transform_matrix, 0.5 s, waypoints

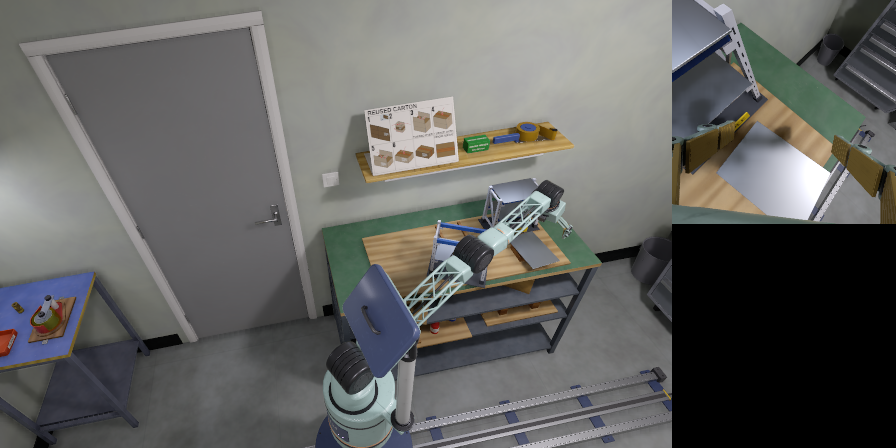R -1195 141 155, -41 0 -91, -1 100 0, 169. Base. Camera 530 604 1678, -47 -56 -68, -72 69 -8
matrix: -0.911 -0.009 -0.412 -1.195 -0.009 1.000 -0.003 0.141 0.412 0.000 -0.911 0.155; gripper: 0.169
base: 0.000 0.000 0.000

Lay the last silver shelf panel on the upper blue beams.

matrix: -0.910 -0.009 -0.416 -1.195 -0.009 1.000 -0.003 0.141 0.416 0.001 -0.910 0.122
